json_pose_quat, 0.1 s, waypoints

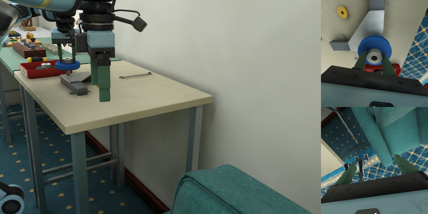R 394 -391 186, 0 0 -100, 0 -100 0, 110. L 359 298 108, 0 18 -98, -100 -1 0, 41. Base. Camera 304 -1033 380, 31 88 -35, 95 -32 3
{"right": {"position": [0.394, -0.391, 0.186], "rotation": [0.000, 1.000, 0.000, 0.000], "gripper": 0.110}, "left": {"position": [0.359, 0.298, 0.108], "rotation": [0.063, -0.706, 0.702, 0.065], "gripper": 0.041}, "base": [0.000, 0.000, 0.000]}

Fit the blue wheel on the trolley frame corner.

{"right": {"position": [0.393, -0.391, 0.186]}, "left": {"position": [0.359, 0.298, 0.085], "rotation": [0.060, -0.701, 0.707, 0.066], "gripper": 0.031}}
